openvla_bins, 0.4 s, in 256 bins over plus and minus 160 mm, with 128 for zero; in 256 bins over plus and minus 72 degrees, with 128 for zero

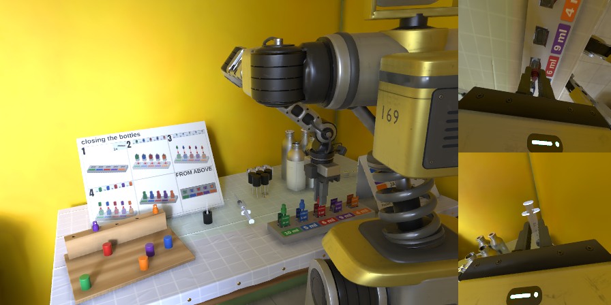R 546 -146 1149, -11 -29 95, 99 -7 9, 15. L 268 137 1029, 5 95 32, 35 28 -89, 15. Base. Camera 1293, -4 -95 -31

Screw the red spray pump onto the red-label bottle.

128 128 128 128 128 128 0 128 128 128 128 128 128 70 128 128 128
